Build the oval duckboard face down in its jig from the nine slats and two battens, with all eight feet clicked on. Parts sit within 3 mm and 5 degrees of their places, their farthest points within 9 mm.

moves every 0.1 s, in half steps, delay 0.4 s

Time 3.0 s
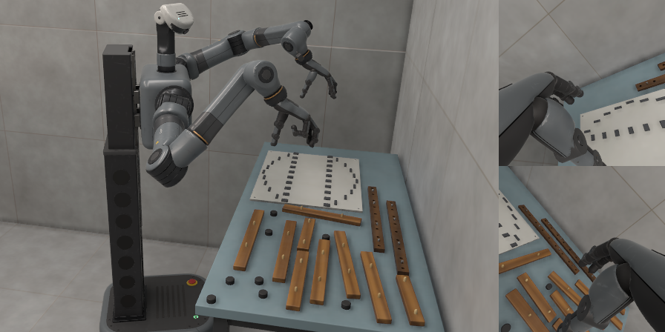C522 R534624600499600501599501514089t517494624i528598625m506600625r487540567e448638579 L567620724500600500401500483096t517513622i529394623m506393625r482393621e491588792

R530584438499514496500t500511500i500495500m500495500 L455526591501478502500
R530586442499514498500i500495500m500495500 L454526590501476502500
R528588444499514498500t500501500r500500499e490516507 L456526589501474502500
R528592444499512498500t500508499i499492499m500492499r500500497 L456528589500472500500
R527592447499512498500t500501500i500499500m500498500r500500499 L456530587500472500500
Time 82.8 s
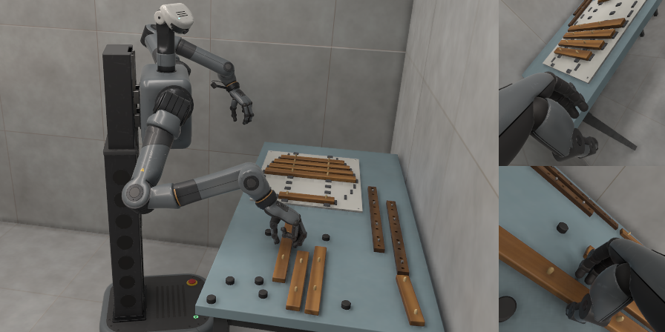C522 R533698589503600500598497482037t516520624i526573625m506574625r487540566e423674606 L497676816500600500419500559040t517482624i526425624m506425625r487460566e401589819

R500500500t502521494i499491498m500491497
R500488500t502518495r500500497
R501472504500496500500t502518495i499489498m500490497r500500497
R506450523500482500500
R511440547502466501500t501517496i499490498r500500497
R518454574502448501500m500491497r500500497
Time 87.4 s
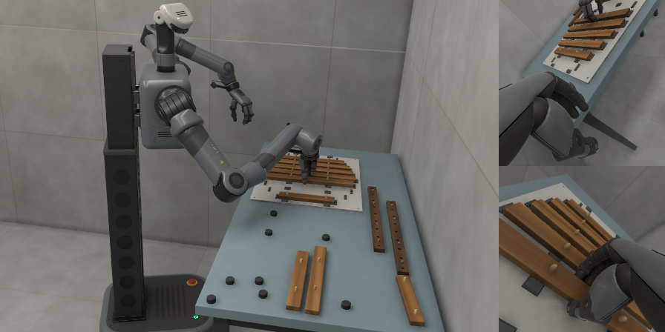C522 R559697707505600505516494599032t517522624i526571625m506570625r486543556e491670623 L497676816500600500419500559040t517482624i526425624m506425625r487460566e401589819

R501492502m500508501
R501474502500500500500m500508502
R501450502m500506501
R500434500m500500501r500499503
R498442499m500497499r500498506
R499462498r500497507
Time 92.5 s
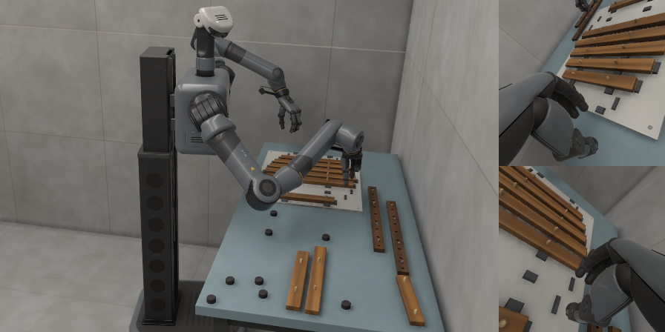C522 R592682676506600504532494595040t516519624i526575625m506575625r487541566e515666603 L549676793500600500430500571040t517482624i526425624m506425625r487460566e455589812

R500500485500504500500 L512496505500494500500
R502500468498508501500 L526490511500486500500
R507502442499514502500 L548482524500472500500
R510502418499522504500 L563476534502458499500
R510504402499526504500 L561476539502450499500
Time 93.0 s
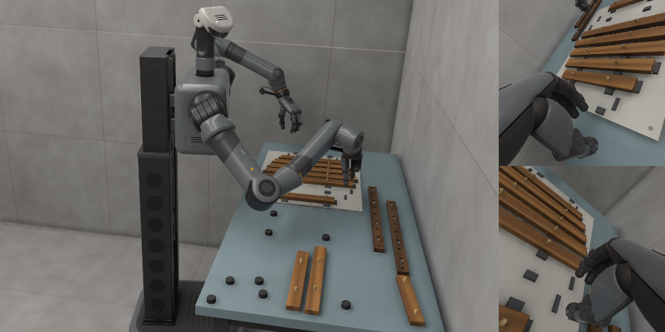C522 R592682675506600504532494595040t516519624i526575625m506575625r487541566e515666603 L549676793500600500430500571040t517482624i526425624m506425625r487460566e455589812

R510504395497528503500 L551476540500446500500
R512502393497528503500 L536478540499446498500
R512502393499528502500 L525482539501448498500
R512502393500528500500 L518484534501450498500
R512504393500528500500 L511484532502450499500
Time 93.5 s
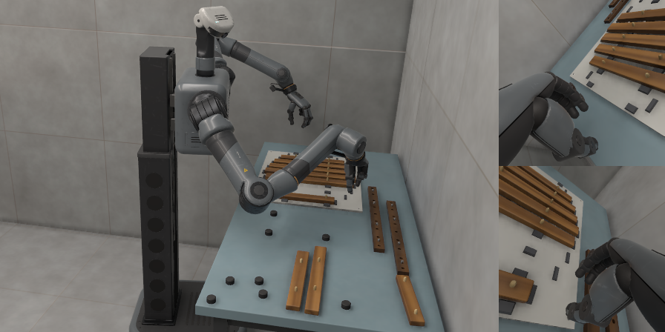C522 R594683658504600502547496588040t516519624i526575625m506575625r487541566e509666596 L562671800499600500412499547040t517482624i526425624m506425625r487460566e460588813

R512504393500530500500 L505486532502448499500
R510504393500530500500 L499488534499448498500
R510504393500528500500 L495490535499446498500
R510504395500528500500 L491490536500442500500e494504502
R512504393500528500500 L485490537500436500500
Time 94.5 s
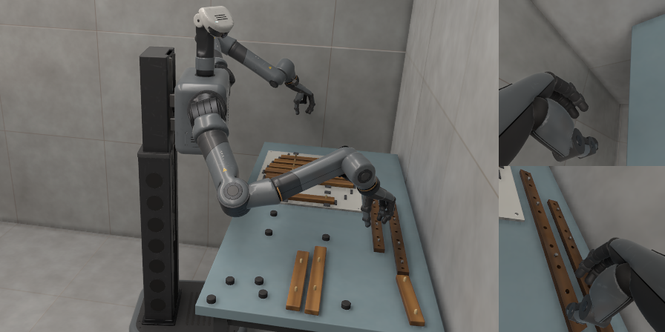C522 R601685599503600501586497551040t516519624i526575625m506575625r487541566e494661582 L567664820500600500414500449040t517482624i526425624m506425625r487460566e460584811

R510506393500530500500 L474498526501454502500
R512504393500530500500 L483498515500474500500
R512506393498528501500 L491500507500488500500
R512506395498528501500
R512508401499526498500
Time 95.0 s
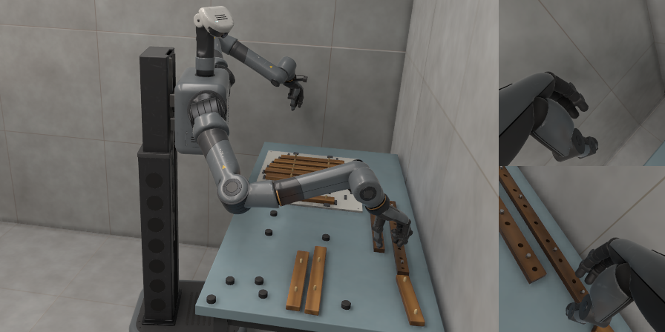C522 R604687572503600501596497529040t517519624i526575625m506575625r487541566e496657580 L559661830501600500456500410040t517482624i526425624m506425625r487460566e461584811

R509512412499524498500
R506518440498516501500
R504520470498508501500
R504514491
hold
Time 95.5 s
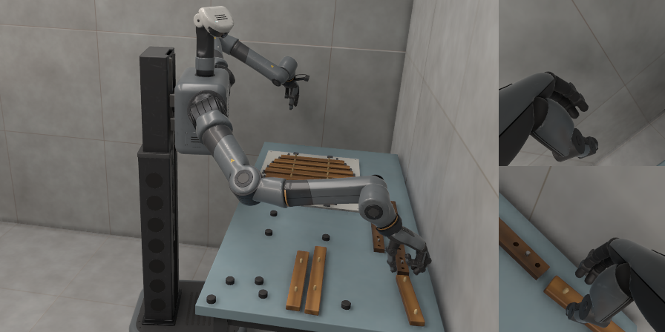C522 R608689540503600501600497500040t517519624i526575625m506575625r487541566e505649580 L556661833501600500473501404040t517482624i526425624m506425625r487460566e462584811

hold
hold
R498512501
R498524501
R500528500
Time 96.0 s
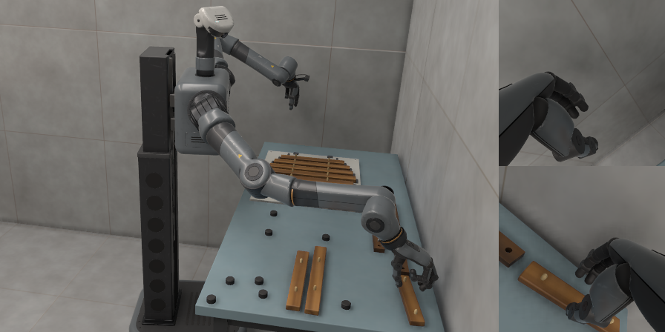C522 R609692531503600500600497492040t517519624i526575625m506575625r487541566e511646582 L556661833500600500473501404040t517482624i526425624m506425625r487460566e462585811

R500526500t500503500i500497500m500497500
R500522500t500505500i500495500m500495500
R500518500i500495500m500495500
Rt500504500i500495500m500495500
Rt501505499i500498499m500498499
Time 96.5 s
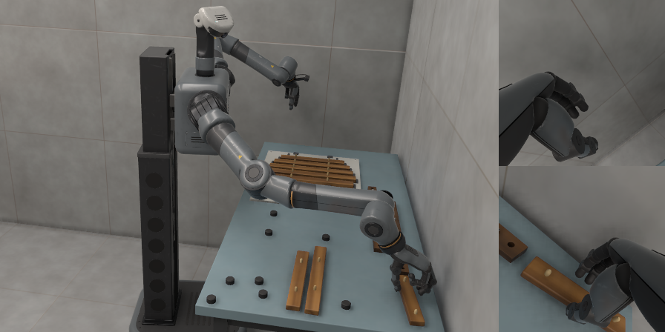C522 R609696531503600500600497492040t517519624i526575625m506575625r487541566e511647582 L556661833500600500473500404040t517482624i526425624m506425625r487460566e462585811

Rt502515496i500494498m500494497r500500498
R500498500t502524493i499490497m500490496r500500497
R500486500t502521495m500490497
R499470504i499489498r500500497
R495456526500496500500r500500497
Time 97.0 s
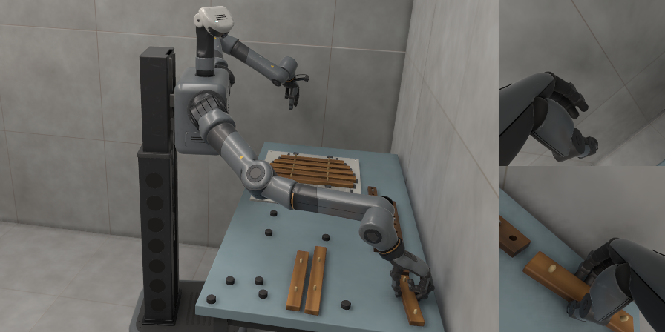C522 R609700532503600500600497492032t516522624i526570625m506570625r487541566e512647583 L556661833500600500473500404040t517482624i526425624m506425625r487460566e462585811

R490452553501490502500t502519495
R488462576502486501500t502517496i499491498m500491497r500500497
R486476593502484501500t502516496m500492497
R483490604505482503500t501515496i499492498r500501497
R484494608505480503500t501514497m500493498
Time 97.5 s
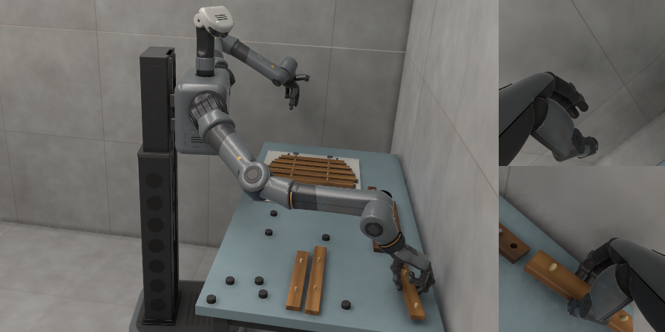C522 R609694534503600500600497493030t517524623i526570625m506570624r487541562e508648582 L556661833500600500473501404040t517482624i526425624m506425625r487460566e462585811

R485498610503480503500i499493499r500501498
R484498608502480501500r500501498
R483496611502480499500
R483496611502480499500t502514497r500501499
R482496609500480500500t502513497
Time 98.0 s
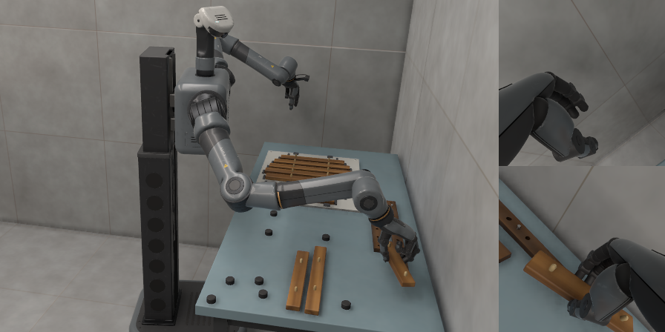C522 R604689559501600503600499508030t516523623i526570624m506570624r487541558e497656580 L556661833500600500473501404040t517482624i526425624m506425625r487460566e462585811

R484496608500480500500m500494498
R484498608502480499500t501512497i500494498
R484496608502480499500
R484496608500480500500
R484496606500482500500t501514497i499493499m500493498
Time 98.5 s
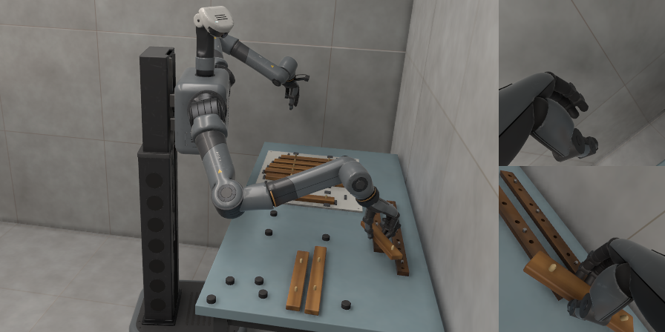C522 R600688586501600503597499525030t516523623i526570625m506570625r486543556e490663582 L556661833500600500473501404040t517482624i526425624m506425625r487460566e462585811

R484496608502482499500t502517496i499492498m500492497
R482496609502480499500i499491498
R482496607500480500500t502518496m500491497
R484496606500482500500
R484496608502480499500
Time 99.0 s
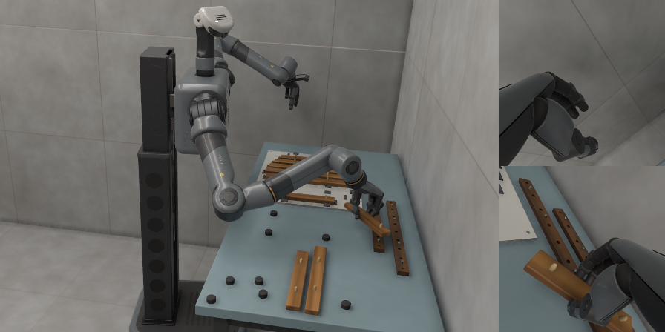C522 R595687619501600503590498544030t516523623i526570624m506570625r486543556e491667586 L556661833500600500473501404040t517482624i526425624m506425625r487460566e462585811

R484496606502480499500
R484496606500480500500e535514538
R484496606500482500500t502516496
R482496609502482499500m500492498
R484496608501480498500i499492499
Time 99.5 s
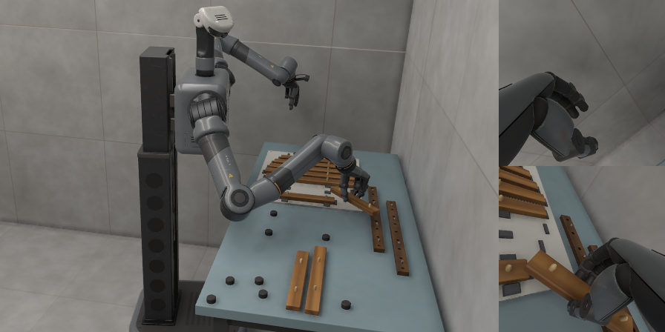C522 R590685648500600504580497559030t516523623i526570624m506570624r486543556e497670592 L556661833500600500473501404040t517482624i526425624m506425625r487460566e462585811

R484498608499480498500
R484498606500482500500
R484496606502482499500t501515497m500493498
R482496607502480499500t501514497i500493498
R482496607499480498500t501513497
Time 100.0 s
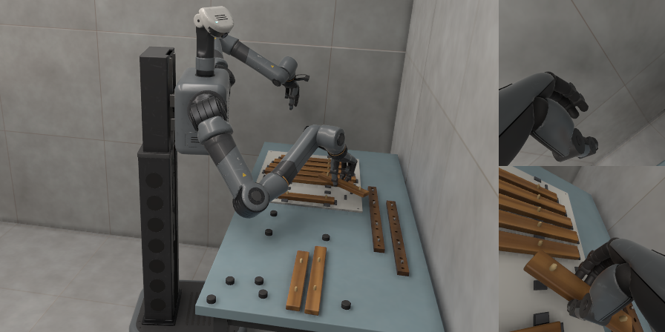C522 R585685678500600504568497573030t517523623i526570624m506570625r486543556e507672603 L556661833500600500473501404040t517482624i526425624m506425625r487460566e462585811

R484496606499482498500m500494498
R484496606502482499500t501512498
R482496609502480499500t501513497
R482496609501480498500t501514497m500493498e537472565
R482496609501480498500e550450553
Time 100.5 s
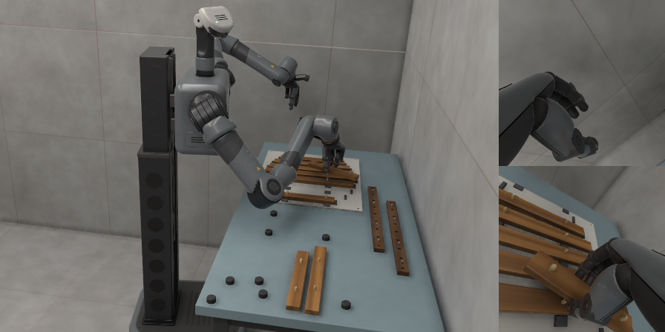C522 R580684708500600503553497585030t516523623i526570625m506570625r486543556e519671618 L556661833500600501473501404040t517482624i526425624m506425625r487460566e462585811

R484496608502482499500e557430547
R484496606502482499500e554420551
R486496606502482499500e539428566
R485502604502482499500
R485516595502482499500
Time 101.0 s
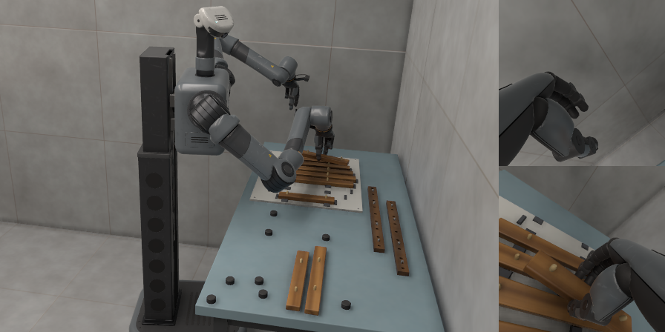C522 R575683737501600503537497593030t516523623i526570624m506570625r486543556e530663636 L556661833500600500473501404040t517482624i526425624m506425625r487460566e462585811

R487532580501486498500e496468569
R493534550503492497500e504466538
R499528519e508476512
R502516501502500501500
hold
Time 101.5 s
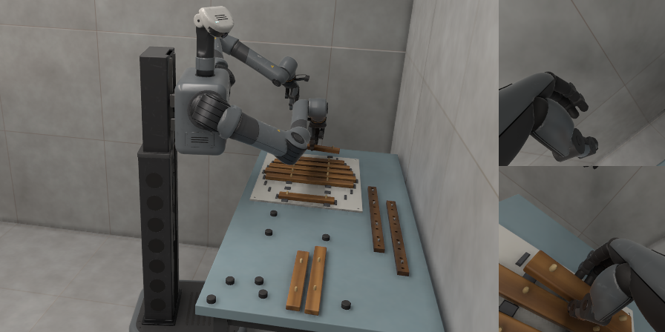C522 R570685765500600502520498598030t516523623i526570624m506570625r486543556e537648656 L556661833500600500473501404040t517482624i526425624m506425625r487460566e462585811

hold
hold
R498512499499500496500e503494497
R498522499498502492500e507488496
R499522498e503494497
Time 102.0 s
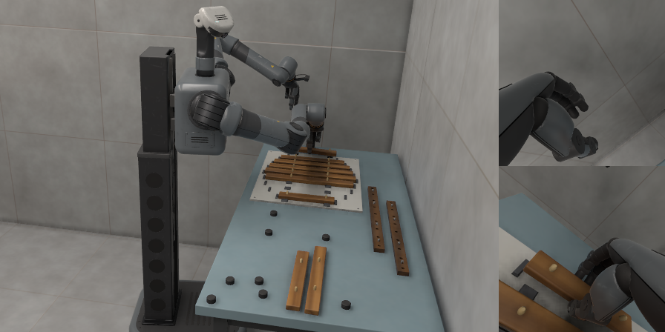C522 R570691772500600503516497599030t516523623i526570624m506570625r486543556e538642661 L556661833500600500473501404040t517482624i526425624m506425625r487460566e462585811

R499516498e500502500
R500510500
R500508500t502511498i500495499m500495498
R500506500t501504500i500498500m500498500
Rt500499500i500501500m500501500
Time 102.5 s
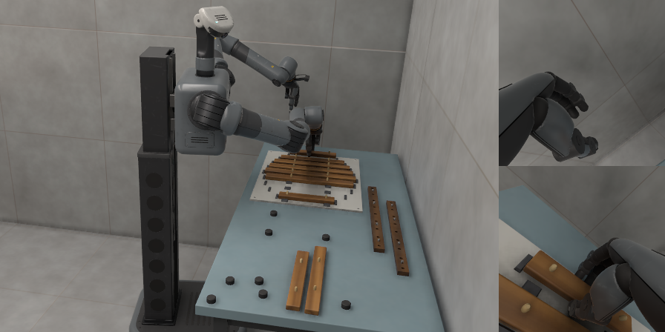C522 R569695772504600502517497599030t516523623i526570624m506570625r486543556e539641661 L556661833500600500473500404040t517482624i526425624m506425625r487460566e462585811

R499500502t500499500i500501500
Rt500498500i500502500m500502500
Rt500498500i500503500m500503500
Rt500497500m500504500
Rt500497500
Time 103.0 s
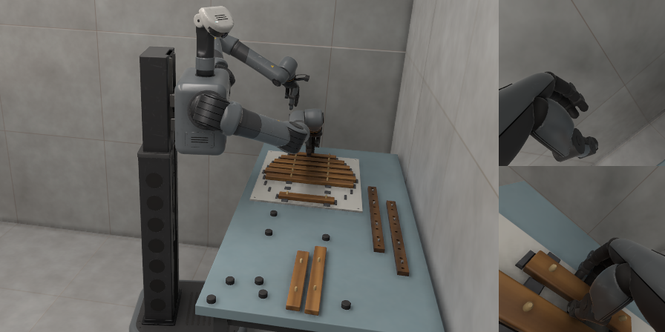C522 R570697772504600502517497599032t516522624i526570625m506571625r486543556e538642661 L556661833500600500473500404040t517482624i526425624m506425625r487460566e462585811

R499500498t500496500
hold
hold
Rt500496500
Rt500495500
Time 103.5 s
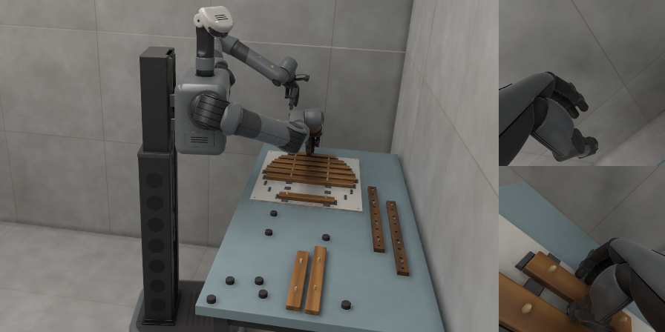C522 R569697772504600502517497599038t516520624i526574625m506575625r486543556e538642661 L556661833500600500473500404040t517482624i526425624m506425625r487460566e462585811

hold
L501498498
Rt500494500
hold
hold
Rt500494500
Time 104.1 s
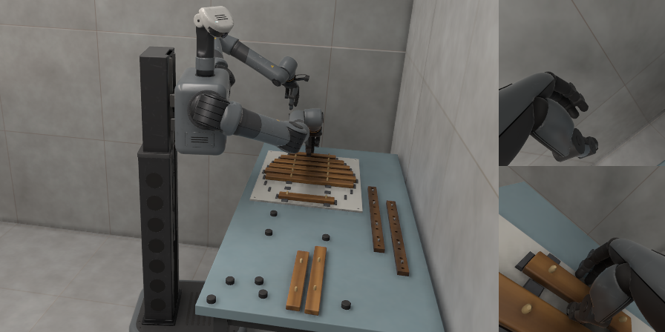C522 R569697772504600502517497599038t516520623i526574625m506575625r486543556e538642661 L556661833500600500473500404040t517482624i526425624m506425625r487460566e462585811

hold
Rt500493500
hold
L498500501
hold
Rt500493501 L499498498
R501500496
R501492496
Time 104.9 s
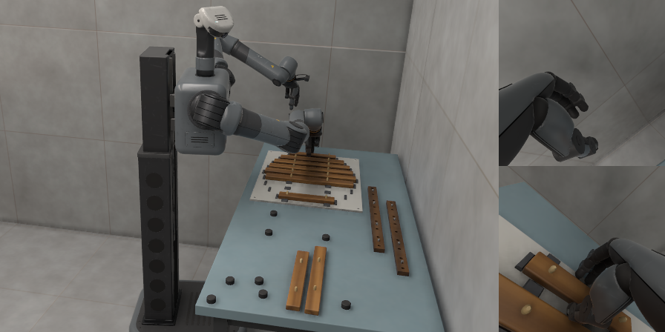C522 R569697772504600502517497599039t516519623i526574625m506575625r486543556e538642661 L556661833500600500473500404040t517482624i526425624m506425625r487460566e462585812

R501484496t500493501
R501476496
R504466491501502502500
R515454471500510506500t500498500
R529450446501518510500t500501500
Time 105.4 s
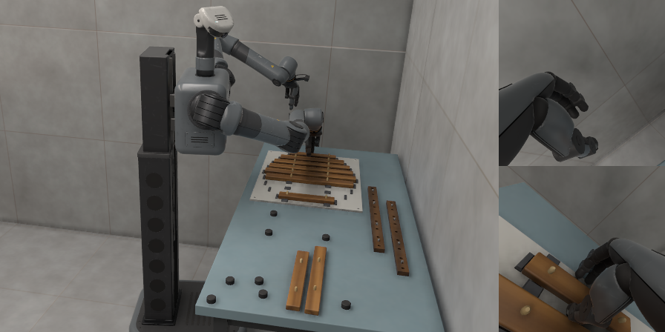C522 R569697772504600502517497599040t516518623i526574625m506575625r486543556e538641661 L556661833500600500473500404040t517482624i526425624m506425625r487460566e462585811

R539466423500526516500t500505500i500501500r500499505
R544486405500532521500r500497506e514498423
R546498398498534521500t501505500r500498507e507504421
R544502396497534518500t501503499r500499506e502506425
R539502396495534512500
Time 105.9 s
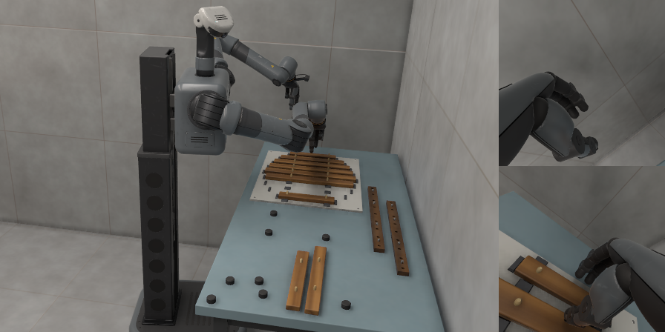C522 R573687766500600502524498597045t516513624i526574625m506575625r486543556e541639655 L556661833500600500473500404040t517482624i526425624m506425625r487460566e462585812

R535502395493532506500r500500503
R531504394494532502500
R529502394494532500500
R527502395494530502500
R522502394494530502500e478494427
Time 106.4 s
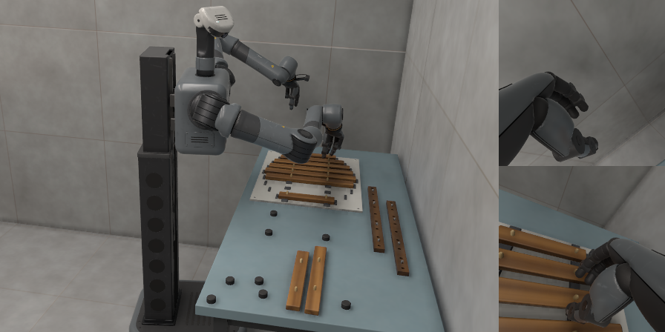C522 R583685742485599503550505586040t517519624i526575625m506575625r487540564e543640633 L556661833500600500473500404040t517482624i526425624m506425625r487460566e462585812

R518502391494530502500e473492426
R514500392494530502500e469494432
R513502389494528502500e465492433
R507504392494526502500e461490436
R505502391496528501500e458488437
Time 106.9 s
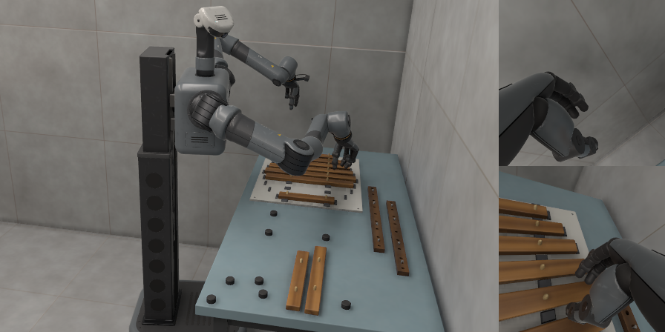C522 R592686710485599503576510564040t517519623i526575625m506575625r487540566e538641612 L556661833500600500473500404040t517482624i526425624m506425625r487460566e462585812

R499502392496526501500
R494502390494526502500
R490502391494524502500
R486502390496522501500
R482502391496522501500
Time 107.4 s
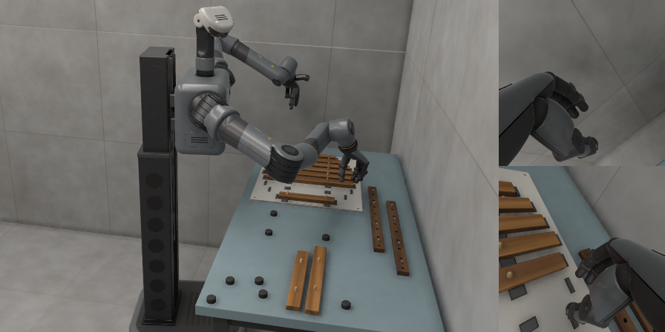C522 R595686680484599504590513541040t517519623i526575625m506575625r487540566e527638593 L556661833500600500473500404040t517482624i526425624m506425625r487460566e462585811

R479502394496520501500e439460453
R475502395497520503500
R469502395497518503500
R465502396496518501500
R461500397496516501500
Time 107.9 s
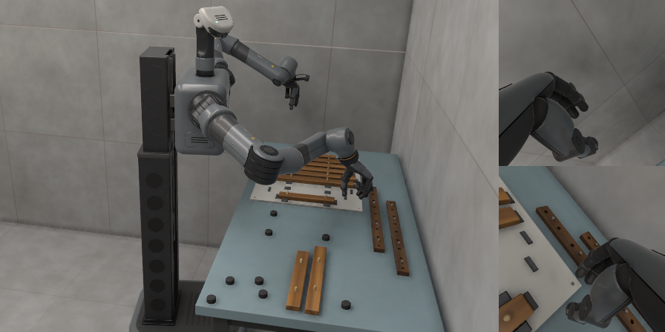C522 R592687650485599504597514519040t517519623i526575625m506575625r487540566e512633578 L556661833500600500473500404040t517482624i526425624m506425625r487460566e462585811

R458500400498514501500
R454502401498514501500
R448502404498514501500
R447500405498512501500
R443500406498510501500
